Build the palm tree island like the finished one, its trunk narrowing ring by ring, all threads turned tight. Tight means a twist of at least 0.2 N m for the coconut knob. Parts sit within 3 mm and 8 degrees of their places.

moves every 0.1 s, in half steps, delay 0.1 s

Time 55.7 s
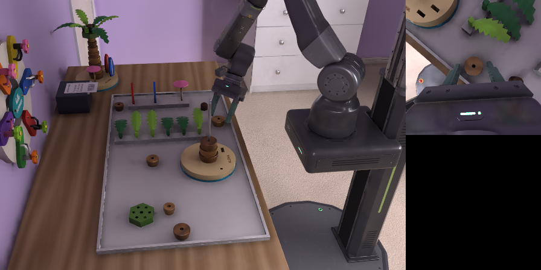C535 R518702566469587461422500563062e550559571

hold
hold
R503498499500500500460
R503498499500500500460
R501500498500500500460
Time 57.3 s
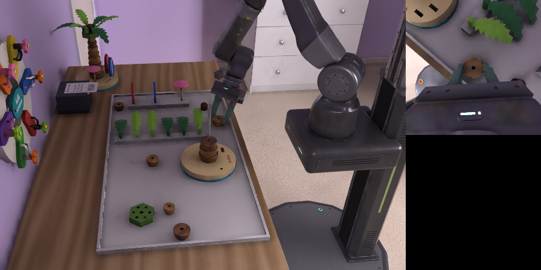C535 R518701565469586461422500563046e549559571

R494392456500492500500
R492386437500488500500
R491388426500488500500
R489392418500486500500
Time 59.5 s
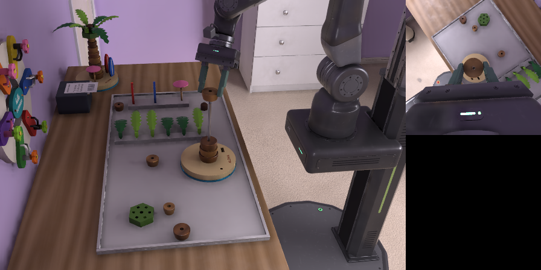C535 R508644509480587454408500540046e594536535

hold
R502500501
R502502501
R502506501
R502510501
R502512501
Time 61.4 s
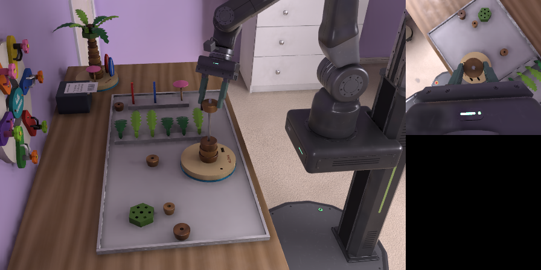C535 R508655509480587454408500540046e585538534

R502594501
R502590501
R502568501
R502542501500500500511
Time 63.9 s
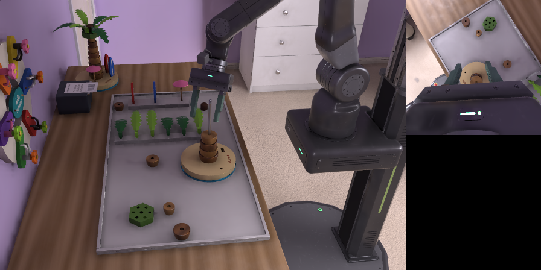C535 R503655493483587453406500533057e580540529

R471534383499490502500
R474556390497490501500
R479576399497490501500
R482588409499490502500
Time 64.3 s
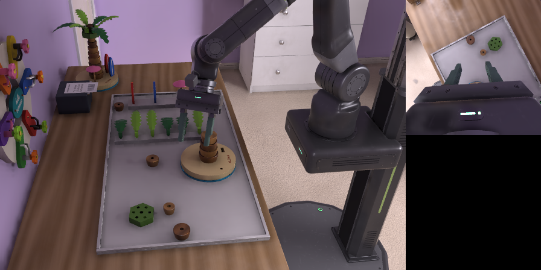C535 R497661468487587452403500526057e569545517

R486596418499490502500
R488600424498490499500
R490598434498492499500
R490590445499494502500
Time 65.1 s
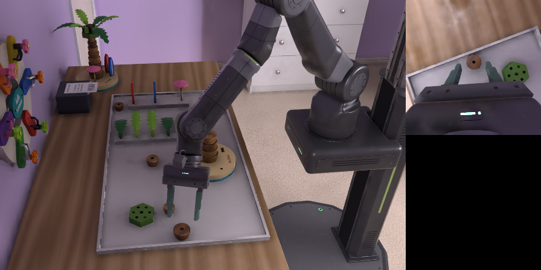C535 R491695440492587451401500516057e546568492

hold
hold
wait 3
R501496503
hold
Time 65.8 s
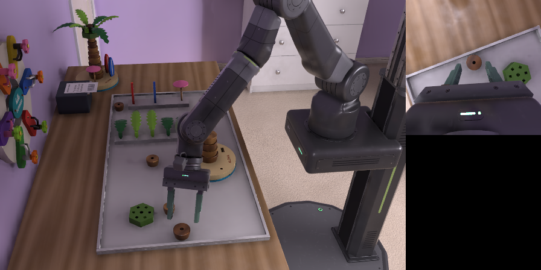C535 R491696440492587451401500516057e546568491

hold
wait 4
R498516495
R498534487
R498538483
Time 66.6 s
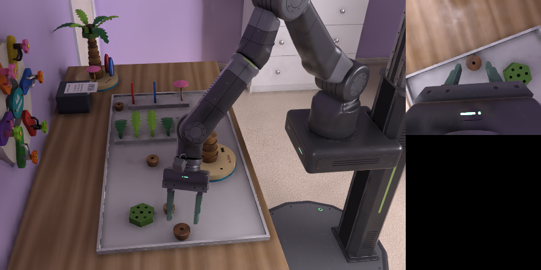C535 R491698439492587451401500516057e545569491

R498526486
R501514494
hold
hold
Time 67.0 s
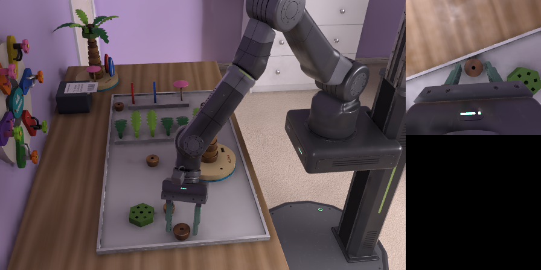C535 R490703437492587451401500516057e542574487

R501496503500500500460
R499498502500500500460
R500498500500500500460
R502500501500500500460
R502498501500500500490
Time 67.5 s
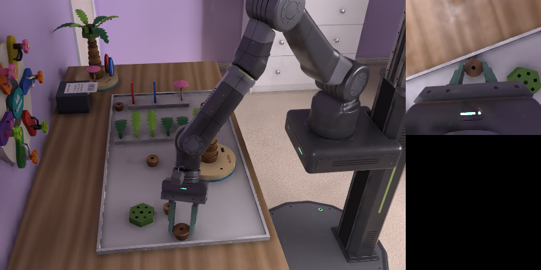C535 R490703437492587451401500516042e542574487

R501498503500500500490
R501498503500500500490
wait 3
R502498501
hold
hold
R503478506
R505456516
R510434537499502502500
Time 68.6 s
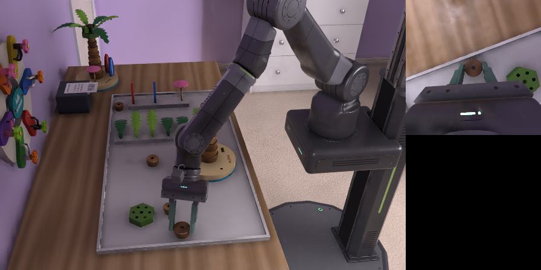C535 R490701437492587451401500516041e543573488

R515426558500506500500
R518416577500508500500
R522410588500508500500
R523408593500510500500
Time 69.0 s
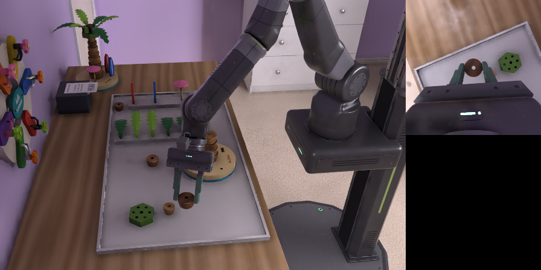C535 R493684450490586451402500520041e551561498

R524410596501510498500
R524410596501510498500
R523412598500510500500
R525414599500512500500
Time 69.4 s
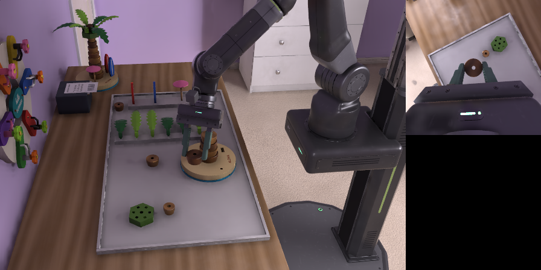C535 R498665470486586452404500527041e565547514

R526416602501512498500
R526420602503510499500
R525426603503510499500
R525444603500508500500
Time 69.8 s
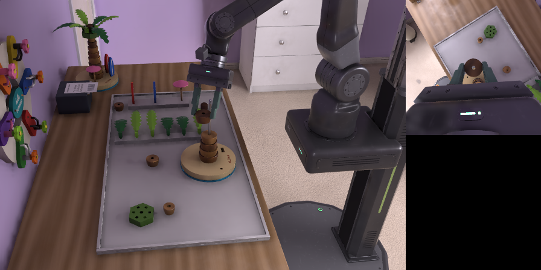C535 R504648492482587453406500535041e584539529

R524464596500506500500
R515492566501504498500
R507514533
R501518512
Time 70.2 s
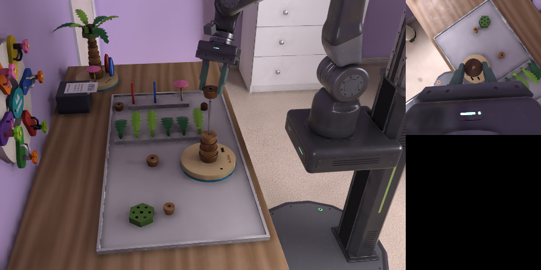C535 R508642508481587454408501539041e595536535

R501506503502502501500
hold
hold
hold
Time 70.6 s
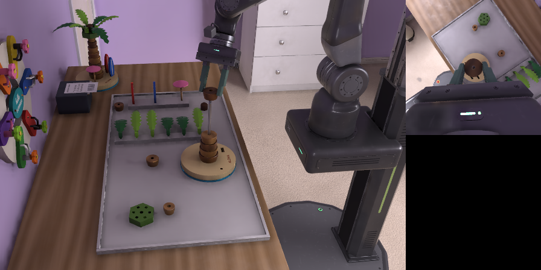C535 R508644509480587455408500540041e594536535

hold
R500502500
hold
hold
R501500498
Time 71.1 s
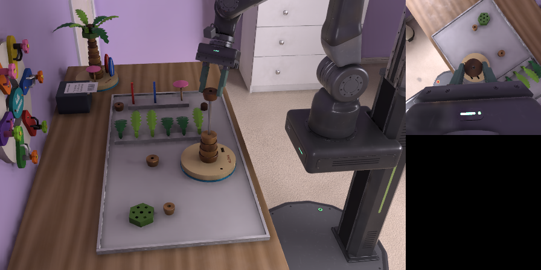C535 R508644509480587455408500540041e594536535

hold
R500500500
R500502500
R500506500
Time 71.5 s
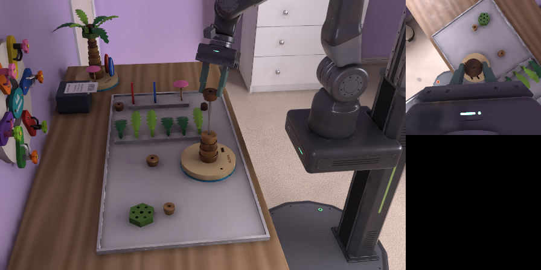C535 R508645509480587455408500540041e594536535

R502510501
R502510501
R500510500
R500512500
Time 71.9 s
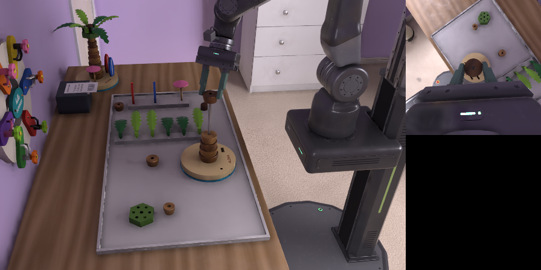C535 R508647509480587455408500540041e592537535

R500512500
R502510501
R502510501
hold
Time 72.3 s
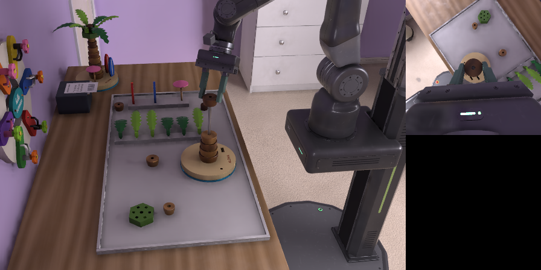C535 R508649509480587455408500540041e591537535

R500502500
hold
hold
R501520498
R500544500
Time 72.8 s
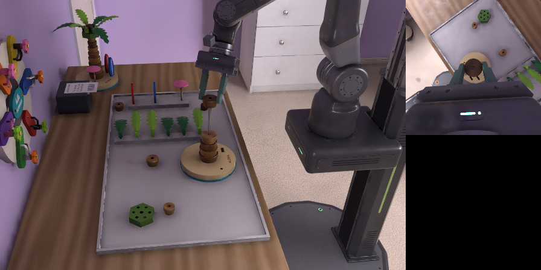C535 R508650509480587455408500540041e590537535

R502566501
R502576501
R500578500
R502574501
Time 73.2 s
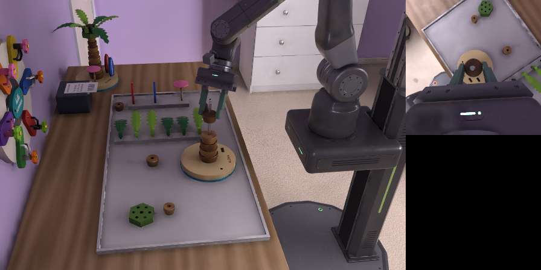C535 R508665509480587455408500540041e579539533

R502554501
R502534501500500500511
R502514501
R502504501
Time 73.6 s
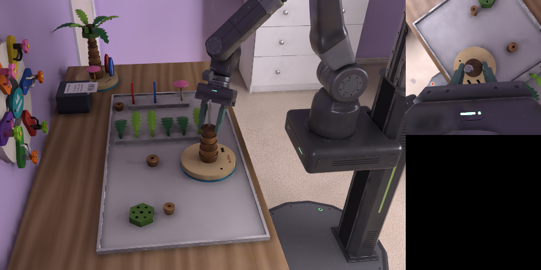C535 R508675509481587455408500540041e568543532

hold
hold
hold
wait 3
R507476513
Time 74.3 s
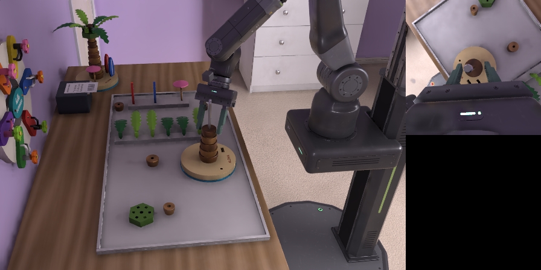C535 R508675509481587455408500540052e567543531

R509456525
R504456540
R488474550500502500500
R456500563
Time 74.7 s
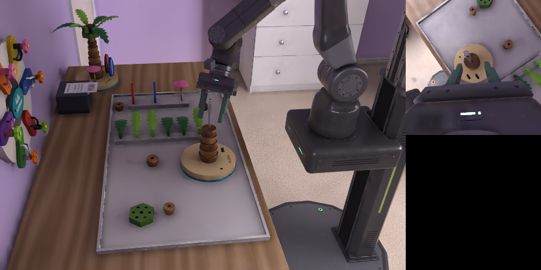C535 R508668515480587455408500540052e574541534

R426524568500504500500
R403548551500506500500
R395564524500508500500
R396574488499508502500
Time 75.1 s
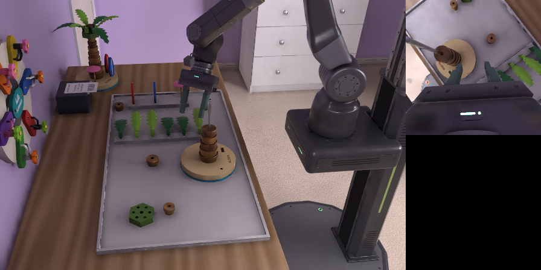C535 R492674527479587455410500543052e561546539

R401574460499506502500
R414570439501506503500
R432562431501506503500
R457546444
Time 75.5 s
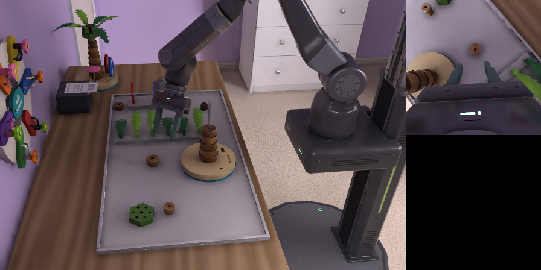C535 R472690519477587456412500547052e539560536

R478530464
R491514482
hold
hold
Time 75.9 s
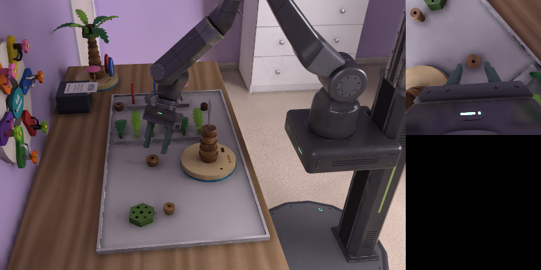C535 R467696512476587456412500548052e532566531

hold
hold
hold
R503496499
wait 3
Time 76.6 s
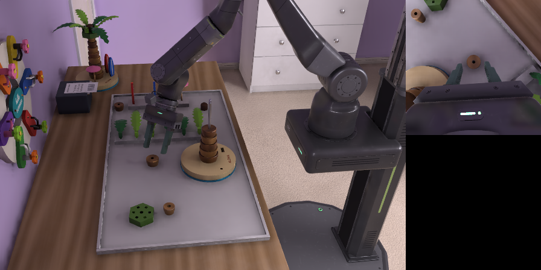C535 R467696512476586456412500548052e533566531

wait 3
R497516492
R492534485
R490538481
R492528485
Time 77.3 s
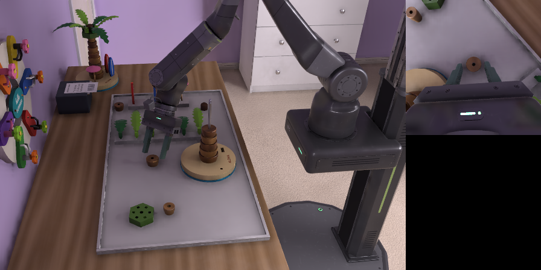C535 R466700510476586456412500548052e530569530

R497514492
hold
hold
R502498501500500500460
R503500499500500500460
